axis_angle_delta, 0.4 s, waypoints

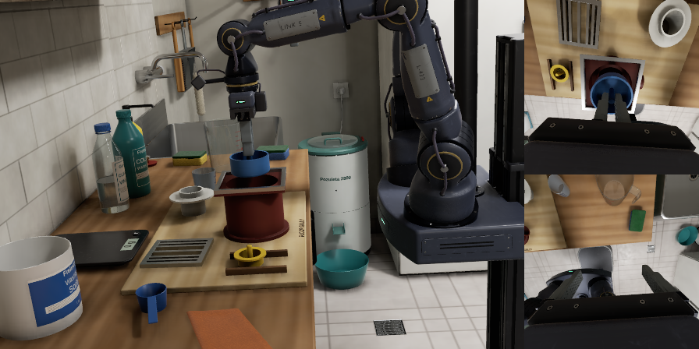R 366 -254 363, 0 0 -100, 0 -100 0, 110. L 467 244 191, 0 0 -100, 0 -100 0, 11. Base. Camera 339 1461 491, 8 -96 -28, -99 -6 -8

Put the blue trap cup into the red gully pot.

right rotation: -0.12 -0.99 -0.05 0.1
left position: 0.0 0.3 -6.5; rotation: 0.92 -0.12 0.38 0.1; gripper: 0.8
base: 0.0 0.0 0.0
